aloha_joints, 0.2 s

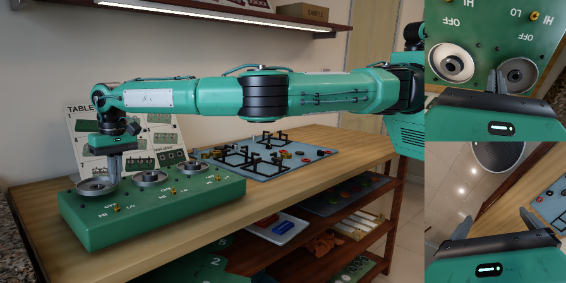R joints 116 54 -80 135 -57 100 -78, 341 -197 295, 0 0 -100, 28 96 0, 110. L joints 86 100 -90 55 92 -87 -27, 264 928 94, 0 1 -100, -32 95 1, 2. Torso joints 572. Base. Camera -522 961 381, 91 -35 -24, -36 -93 0
[1.504, 1.754, -1.574, 0.965, 1.607, -1.511, -0.463, 0.02, 2.023, 0.934, -1.403, 2.361, -0.996, 1.739, -1.355, 1.00, 0.572, 0.000, 0.000, 0.000]

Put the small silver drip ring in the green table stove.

[1.497, 1.753, -1.595, 0.966, 1.626, -1.490, -0.464, 0.00, 2.023, 0.934, -1.403, 2.361, -0.996, 1.739, -1.356, 1.00, 0.572, 0.000, 0.000, -0.001]
